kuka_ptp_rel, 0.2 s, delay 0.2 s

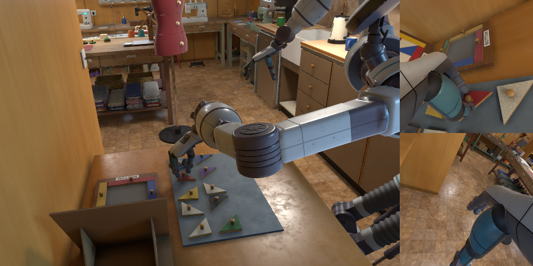R joints 30 142 -34 122 -24 6 154, 560 -546 224, 0 0 -100, 100 0 0, 119, tips 21 -14 152, 30 130 154, 6 130 155. L joints 115 37 -96 101 49 -97 115, 793 165 42, -1 -1 -100, -65 -76 1, 12, tips 21 -35 153, 23 -81 155, 9 -54 93. Torso joints 351. Base. Camera 433 1197 738, 24 -87 -44, -97 -25 -4

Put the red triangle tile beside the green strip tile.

L: GRIP(5.5)
L: SET_thumb({thumb_x -0.7, thumb_y -4.1, thumb_z -0.7})
L: SET_index({index_x 1.1, index_y 5.2, index_z 0.0})
